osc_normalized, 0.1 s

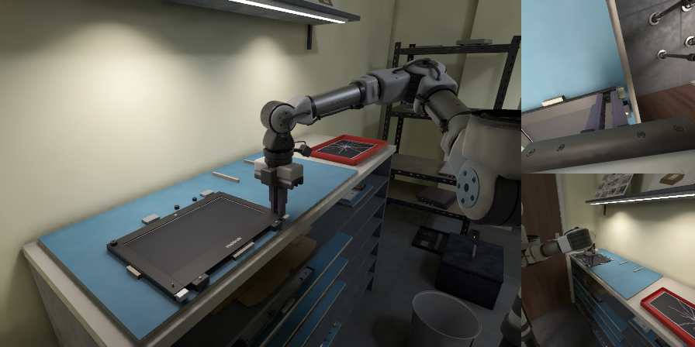R 641 -40 41, 0 0 -100, -98 18 0, 11. Base. Camera 345 513 376, 49 -79 -36, -85 -52 -2

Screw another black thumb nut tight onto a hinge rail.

[0.004, 0.004, 0.006, 0.000, 0.000, 0.000, 0.52, 0.000, 0.000, 0.000]
